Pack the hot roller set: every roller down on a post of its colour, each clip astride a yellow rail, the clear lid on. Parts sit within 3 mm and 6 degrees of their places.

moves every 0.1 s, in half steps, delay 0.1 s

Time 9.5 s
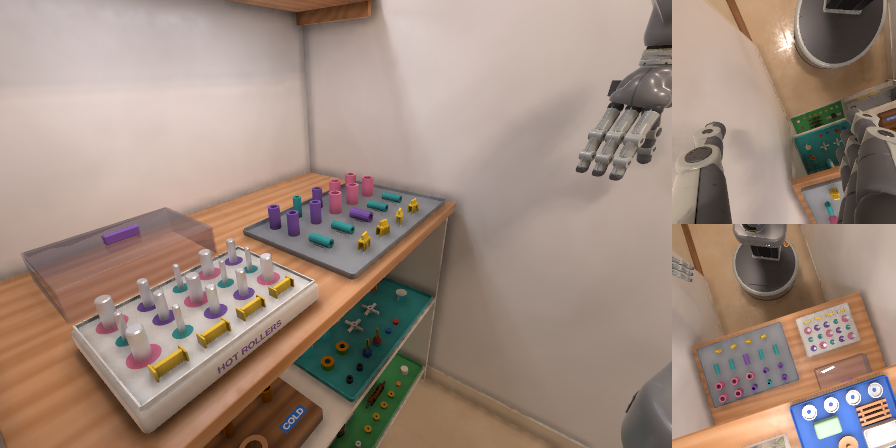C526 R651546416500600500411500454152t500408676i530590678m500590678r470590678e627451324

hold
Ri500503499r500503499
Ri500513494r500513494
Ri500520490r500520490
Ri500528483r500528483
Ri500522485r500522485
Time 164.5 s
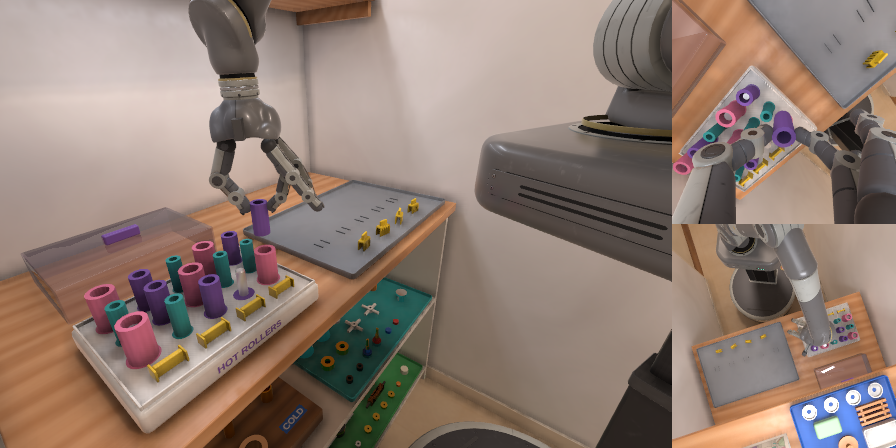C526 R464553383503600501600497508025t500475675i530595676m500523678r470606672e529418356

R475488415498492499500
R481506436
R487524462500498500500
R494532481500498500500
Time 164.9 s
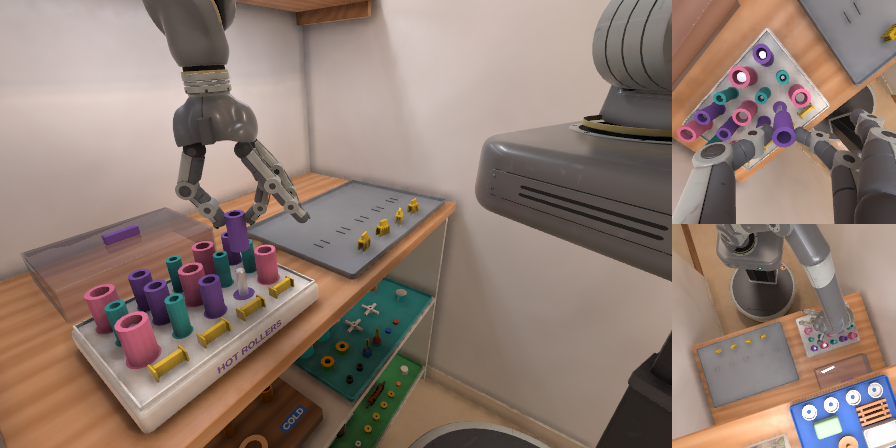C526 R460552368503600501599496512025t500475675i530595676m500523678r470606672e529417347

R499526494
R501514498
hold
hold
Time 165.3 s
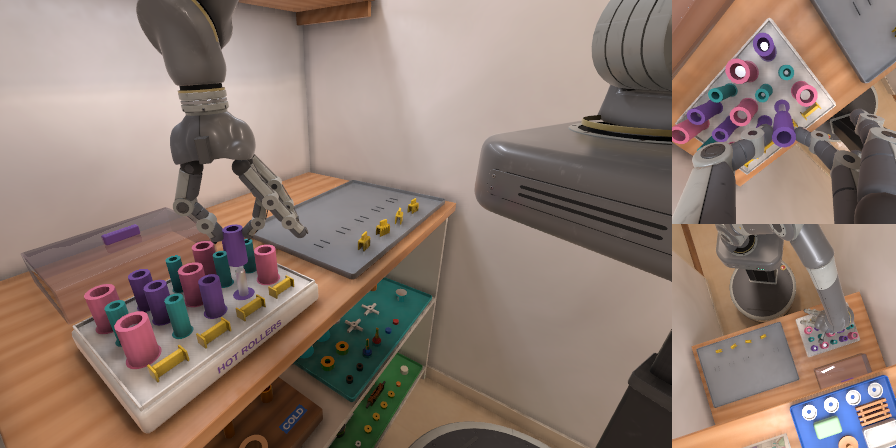C526 R459557365504600501599496513025t500475675i530595676m500523678r470606672e526420346

hold
R501506503
R501512503499500502500
R501520503
R501526503
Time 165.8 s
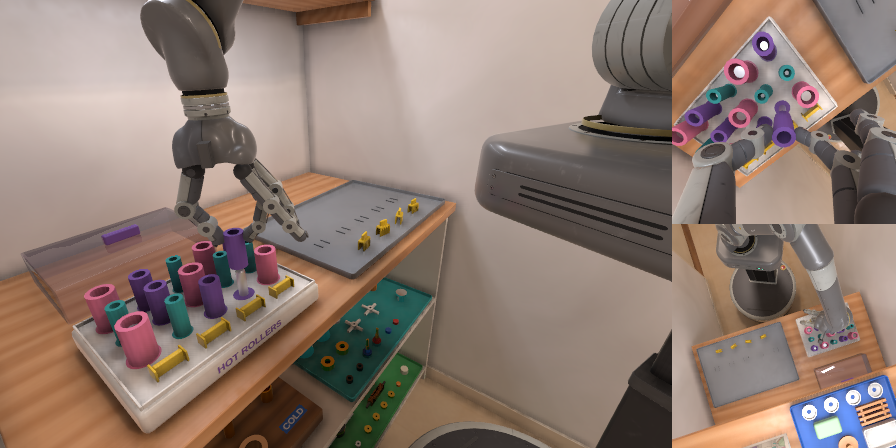C526 R459559365503600501599497513025t500475675i530595676m500523678r470606672e525420347

R501534503
R500542500e478520511
R500546500
R500544500
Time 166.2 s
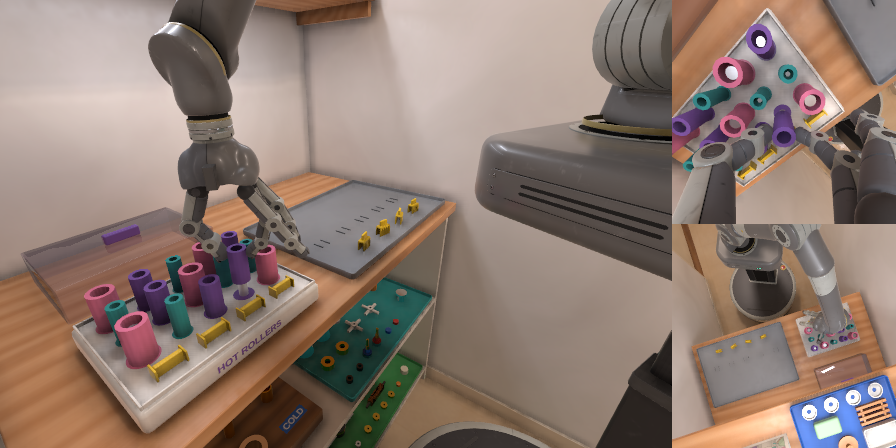C526 R459568365503600501599497513025t500475675i530595676m500523678r470606672e521424348

R500532500
R502518501
R502506501
hold
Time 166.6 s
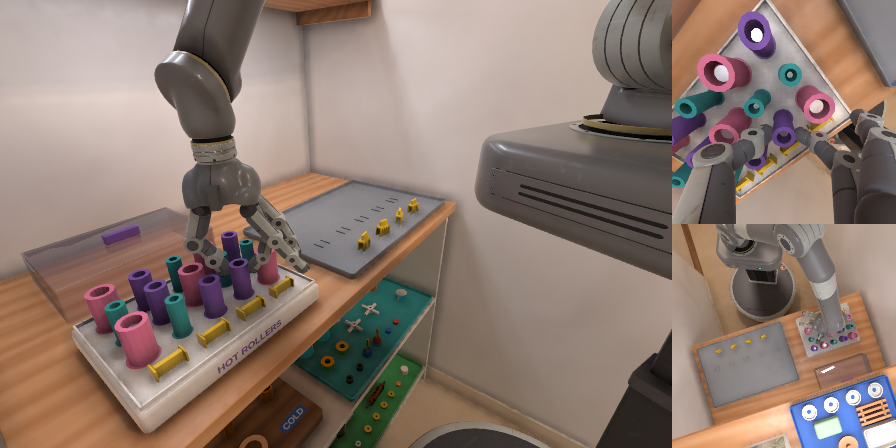C526 R459574366503600501599497513025t500475675i530595676m500523678r470606672e517428349

hold
R500502500t500507498m500489497r500501499
Rt500500499m500499500r500501500
Rt500498500m500501500r500501500
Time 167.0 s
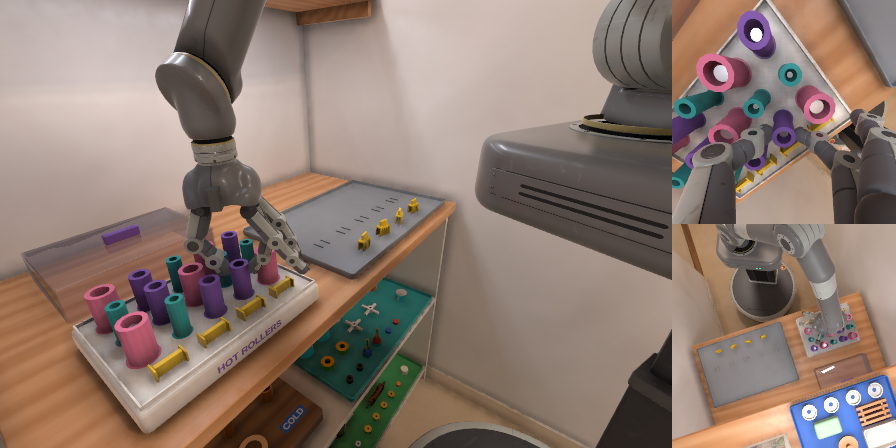C526 R459574366503600501599497513026t500474675i530595676m500523678r470605672e517428349

Rt500497500m500503500
R502490501t500497500m500503500
R502474501t500493500i500508496m500507500r500505497
R507454507500498500500i500517491r500512491
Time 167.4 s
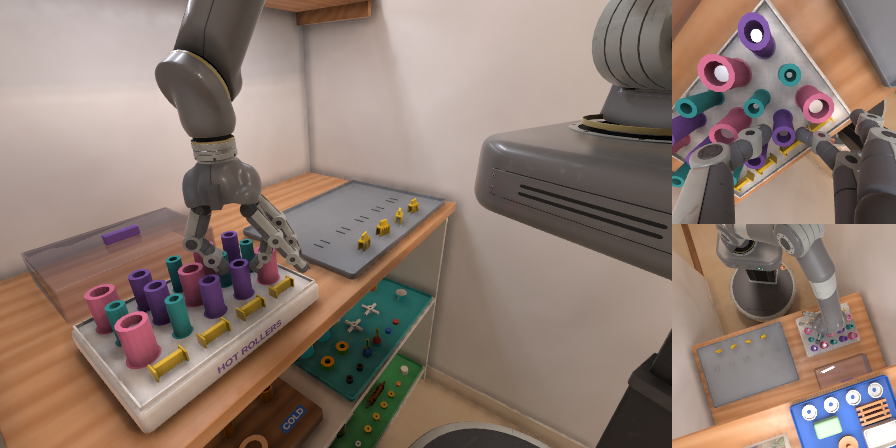C526 R459572366503600501599497513032t500471675i530595676m500527678r470605672e517428349

R516444516i500517491m500505500r500510493
R532456534500494500500i500516489r500509493
R551478554499490497500i500514489r500509492
R564496570499486497500i500511491r500505495
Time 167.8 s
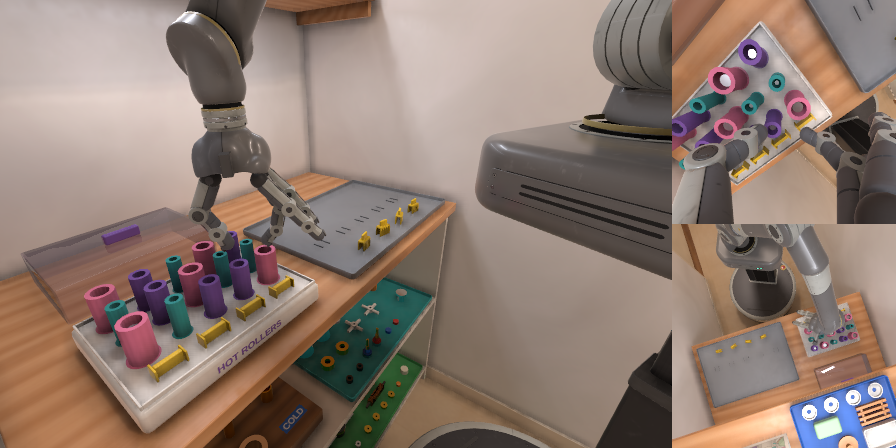C526 R464563371503600501599497517043t500466676i530615665m500532678r470617664e524421350

R571508577500486500500r500508493
R576514581500486500500i500503497r500509492
R576514581501486498500i500502499
R576514581501486498500r500504496
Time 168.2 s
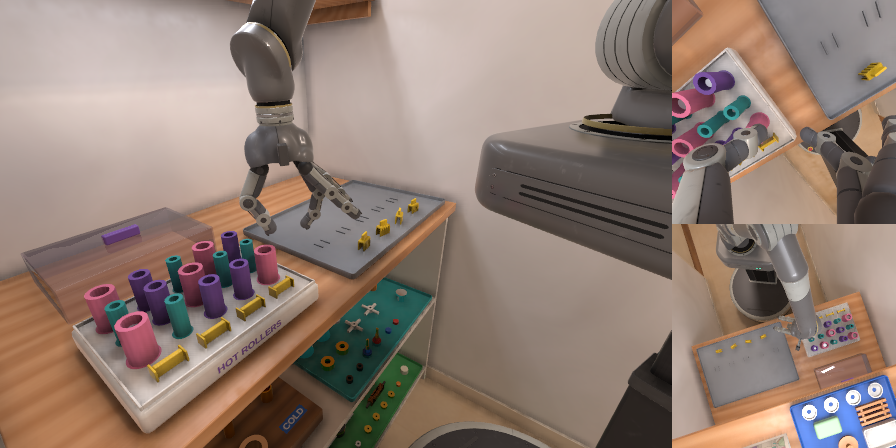C526 R480565388503600501596497528044t500465676i530623658m500532678r470622659e530417359

R574512579500486500500
R575512582500484500500r500502498e531498557
R575512582501484498500r500504496e531500557
R574514579501486498500
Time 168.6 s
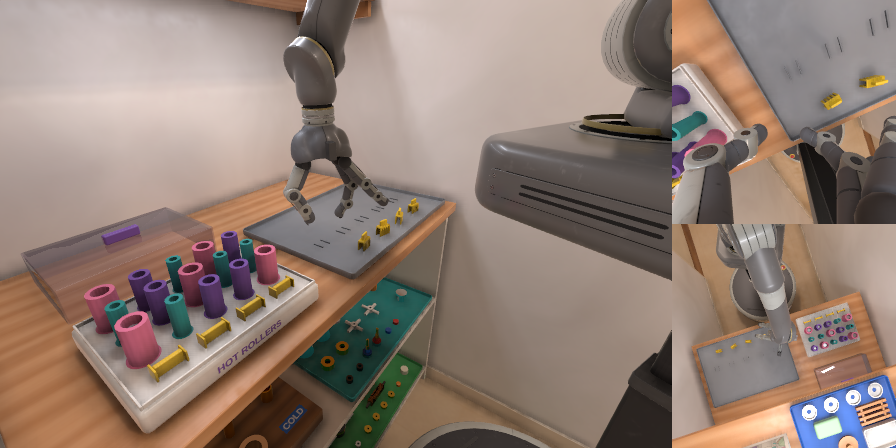C526 R496567406503600502592497539044t500465676i530625657m500532678r470622660e537416371

R574514579501486498500
R576512581501486498500r500503497
R576512581500486500500
R576514581500486500500
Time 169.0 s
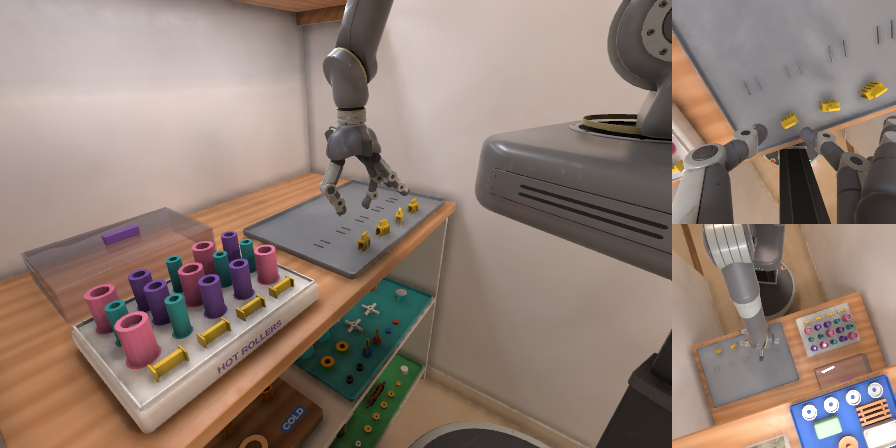C526 R512570424503600502587496549044t500465676i530625657m500532678r470622660e543417383

R575514582501486498500
R574512579501486498500
R574512579501486498500
R576512581501486498500r500503497
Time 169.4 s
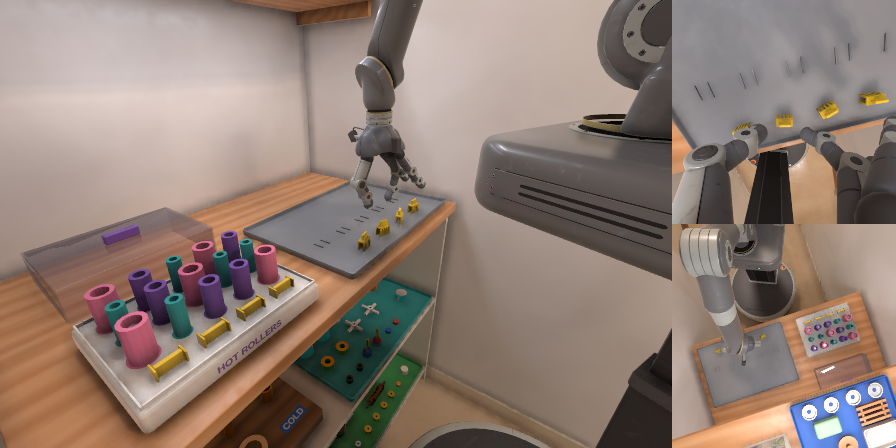C526 R529573442504600502581496559044t500465676i530625657m500532678r470621660e551419395

R576514581500486500500
R576514581502486501500e554522552
R574514579503486499500r500503497e554524549
R569516573503486499500
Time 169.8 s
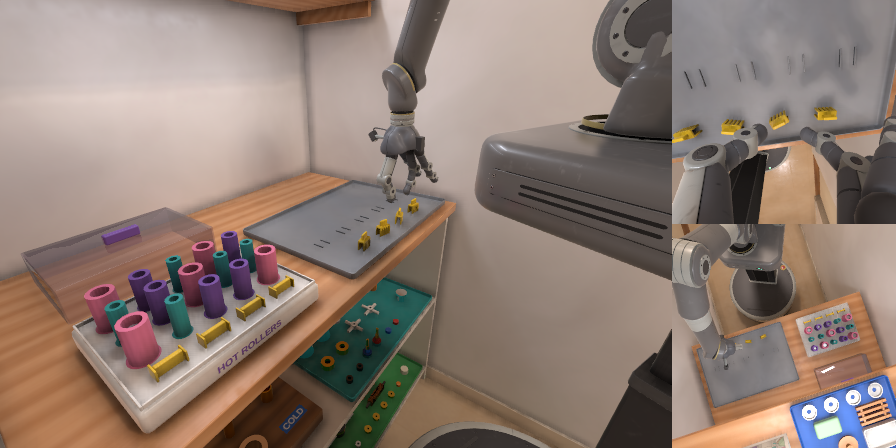C526 R545577460503600503574495568044t500465676i530625657m500532678r470620661e562424407

R560518565500488500500
R543518546500492500500r500503497
R525518527503496499500
R509510511503498499500r500503497
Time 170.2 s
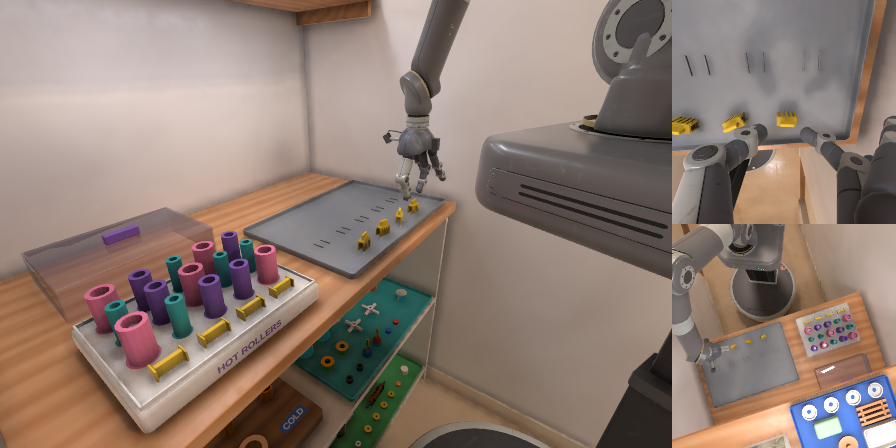C526 R557581473503600503568495573044t500465676i530625657m500532678r470618662e571430416

R503504502r500507494
hold
Rr500508493
R498500499r500503497
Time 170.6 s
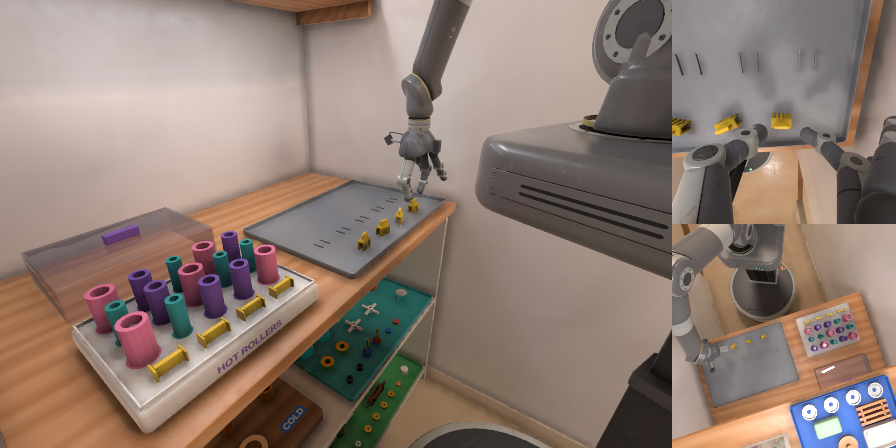C526 R558582474504600504567495574044t500465676i530625657m500532678r470623658e571431417

hold
hold
hold
R500512500t500504500m500495500
R499524497
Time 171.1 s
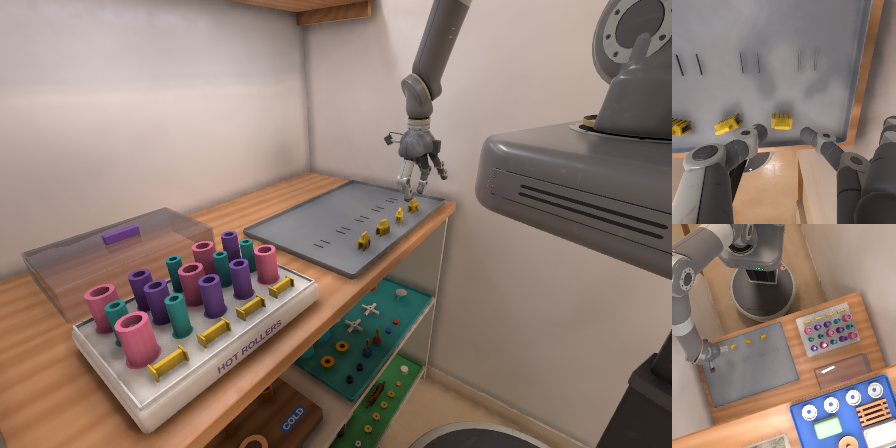C526 R557582474504600504567495574044t500465676i530625657m500532678r470625657e571431417

R499528497t500504500m500495500
R499524497t500504500m500495500
R500512500t500504500m500495500
Rt500504500m500495500
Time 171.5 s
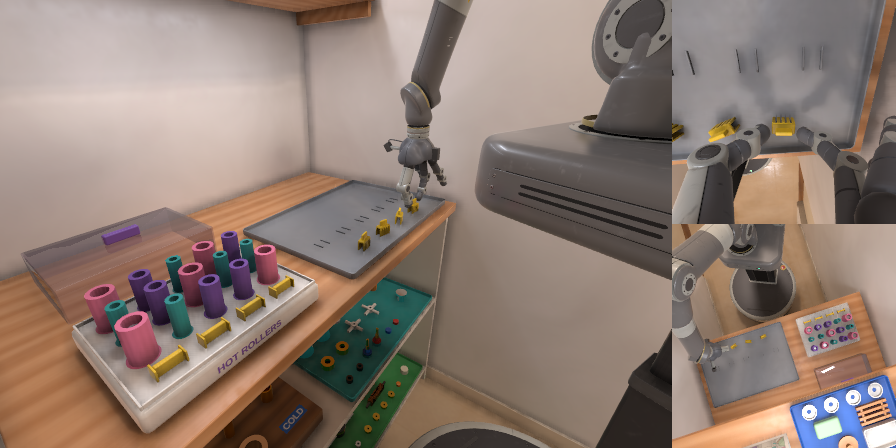C526 R557587473504600504568495574034t500470675i530625657m500527678r470625657e570435420

R500500500t500504500m500495500
Rt500504500m500495500
Rt500504500m500495500
Rt500499500m500498499
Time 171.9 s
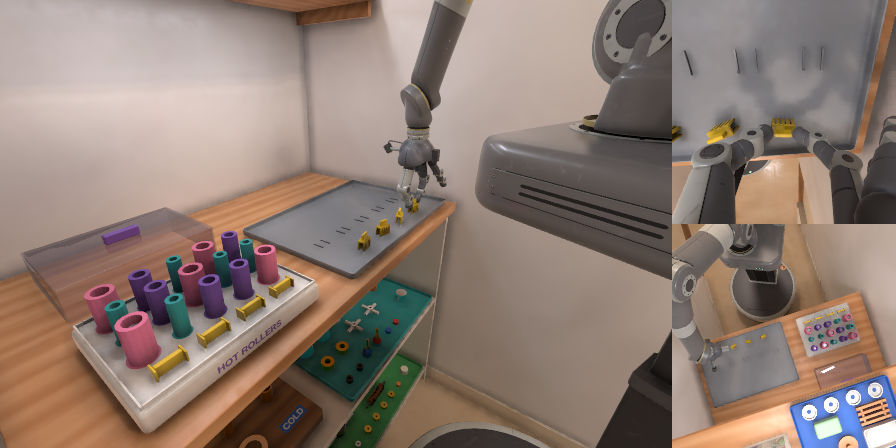C526 R557587473504600504568495574024t500474676i530625657m500521678r470625657e570435420

Rt500502499i500498502m500494498r500498502
Rt500503499i500495504m500493497r500493506
R500498500t500505499i500494505
R500488500i500494505r500492506
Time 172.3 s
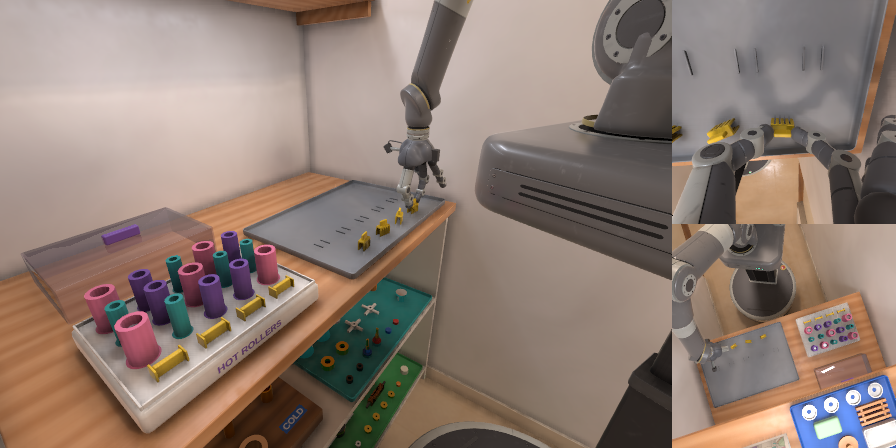C526 R557587473504600504567495574021t500474675i530621660m500519677r470621660e570435420

R498474499i500492506r500493505
R493452495t500505499i500492506m500493498r500492506
R482440488498500499500t500506498i500493505m500491497r500492505
R459446475496500499500t500507498i500492505m500490497r500492505
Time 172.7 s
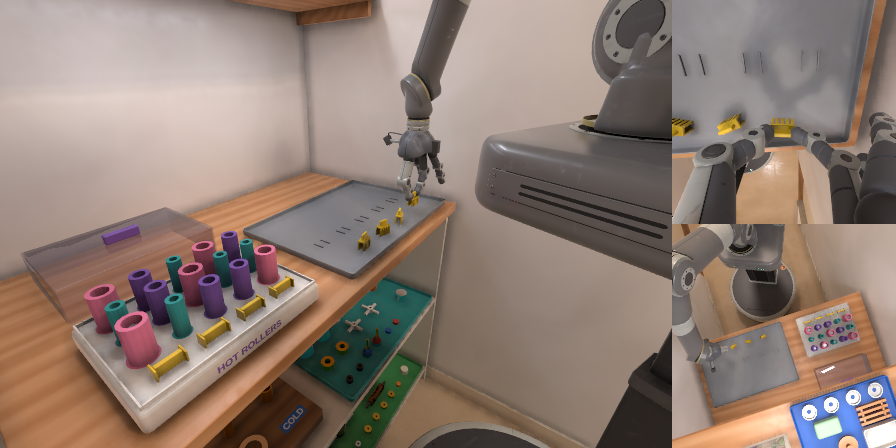C526 R556580473504600504568495574020t500475676i530613667m500519677r470612667e570431417

R437460462492500497500t500508498i500493505m500489497r500492505
R421474449492498494500i500492505r500492505
R412484440493498495500i500494504m500489496r500492505
R410488434492498497500i500497502m500488496r500494503
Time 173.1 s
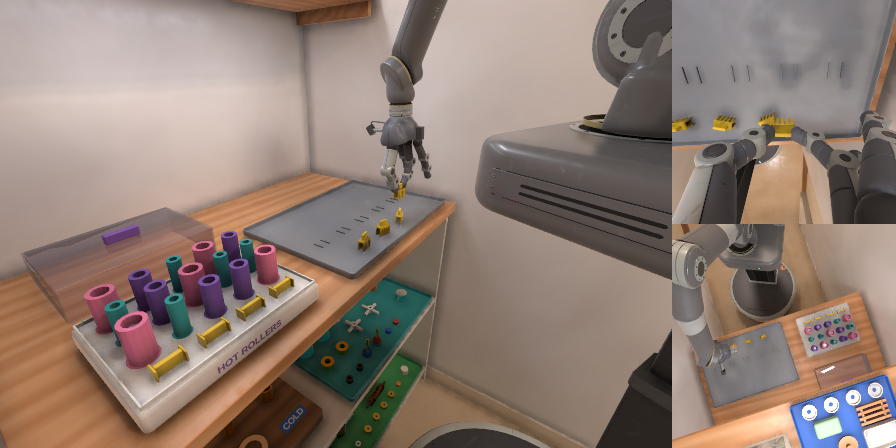C526 R544572465505600500567496574019t500476676i530606671m500518678r470604672e564425409

R414488431491498496500e459494475
R417488429491498496500e462496474
R420488426493496495500t500508497i500501499r500497501e463496472
R421488420493496495500e463496470
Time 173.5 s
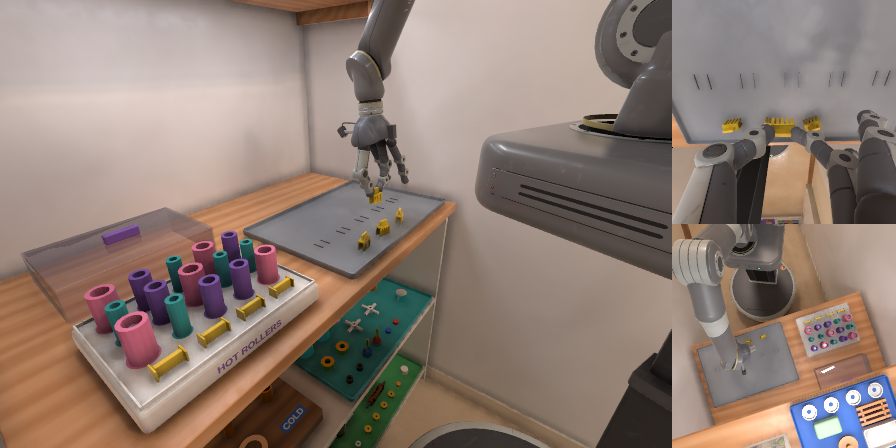C526 R523569447509599494566499575019t500476676i530603673m500518678r470597675e554423402

R425486418491498496500
R430486418491498496500i500498501
R432488415491498496500
R435488410491498496500i500496502
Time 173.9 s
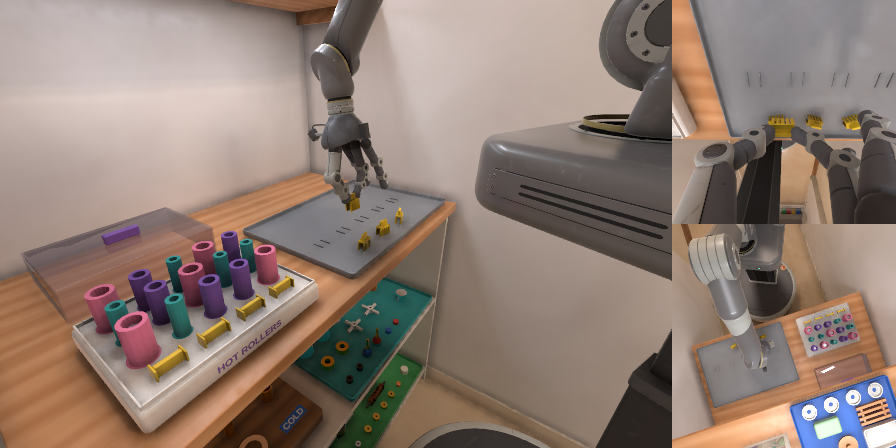C526 R509566431512599490564500576018t500476675i530603673m500518678r470595676e546422395

R440488411492498497500
R441488409492498497500
R443488406492496494500i500498501
R443488406492496494500
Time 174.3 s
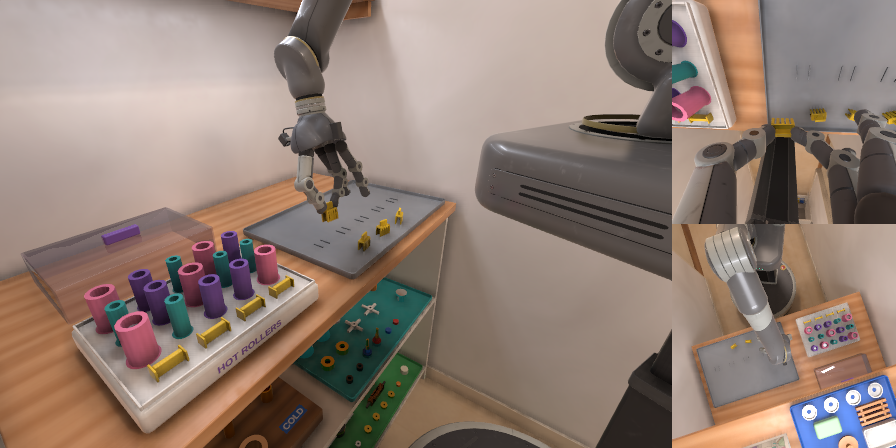C526 R494563408516597483563503578018t500476675i530600675m500518678r470595676e540421388

R445488407491498496500
R446488405492498497500
R448488406492498497500
R448492409492498497500e472514484
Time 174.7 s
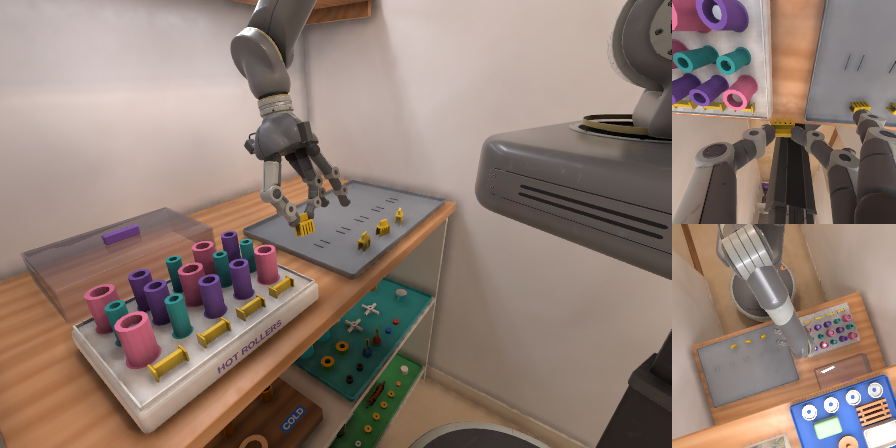C526 R484561390519596479562505579018t500476675i530598675m500518678r470595676e533422381

R452500421492498497500
R465522442495498497500
R479540464497498498500
R490548483
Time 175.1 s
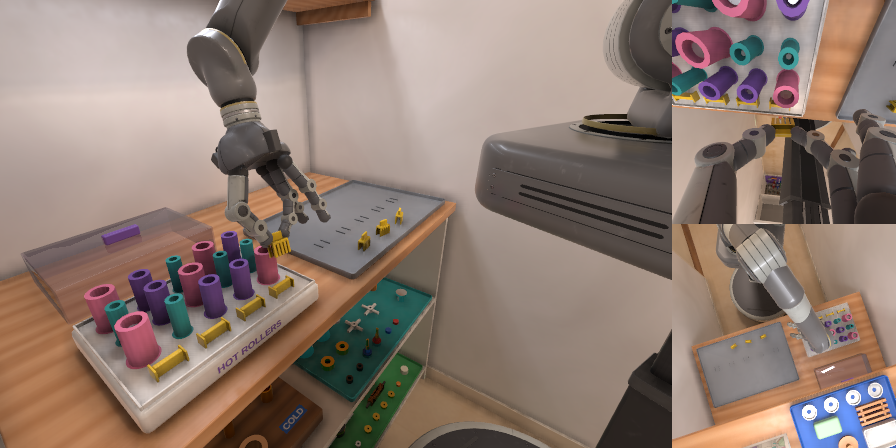C526 R474562373523594475561506579018t500476675i530598675m500518678r470595676e526426377

R498546496
R500532500
R500516500
hold
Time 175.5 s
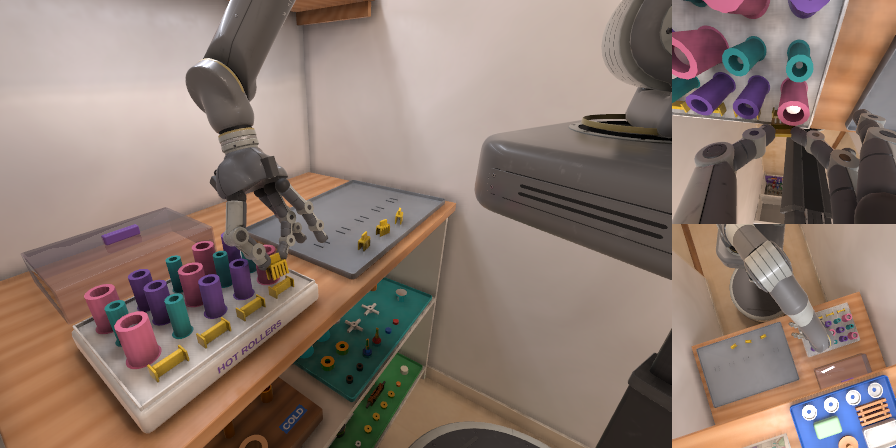C526 R472572370523594474560507580018t500476675i530598675m500518678r470595676e521432378

hold
hold
R503504502499500502500
R503508502
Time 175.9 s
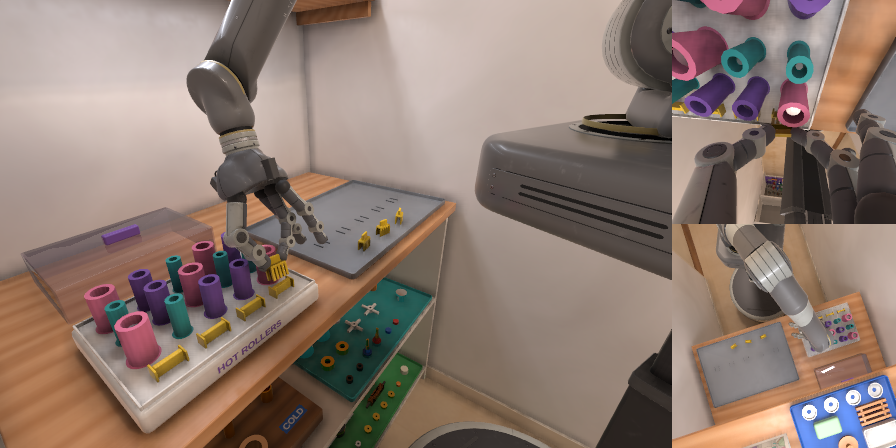C526 R472572370523594475560507580018t500476675i530598675m500518678r470595676e521433378

R503508502
R500506500
R499506497506500495500
R498506496515500488500
